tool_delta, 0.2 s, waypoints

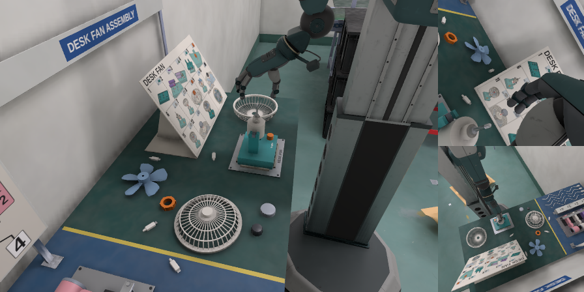R 98 388 710, -5 98 20, -100 -5 1, 72, tips 15 3 124, 22 90 126, 4 91 126. Base. Camera 608, -2 63 78, 100 4 0

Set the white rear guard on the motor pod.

R500500500500500500499t500500500i500500500m500500500 B503500453
